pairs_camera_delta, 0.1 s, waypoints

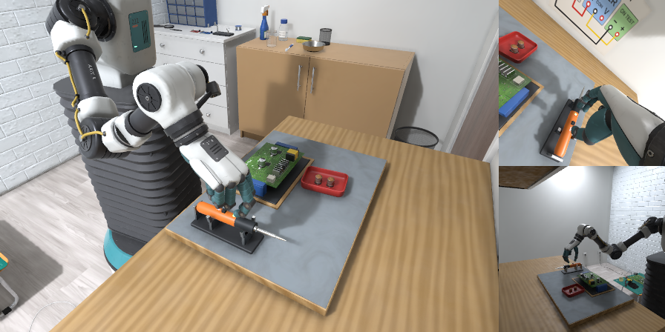R -39 67 554, -2 81 59, 86 31 -41, 37, tips 15 21 124, 23 73 125, 6 73 125, -10 40 66, -21 39 60. Base. Camera 475, -1 -82 -58

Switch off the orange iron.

position x=+0 y=+12 z=+11 rotation rx=+0.1 ry=-1.6 rz=-1.1 thumb thumb_x=+0 thumb_y=+0 thumb_z=+0 index index_x=+0 index_y=+0 index_z=+0 middle middle_x=-1 middle_y=+0 middle_z=+0 ring ring_x=+0 ring_y=+0 ring_z=+0 little little_x=+0 little_y=+0 little_z=+0 | base forward=+0 left=+0 turn_left=+0.0
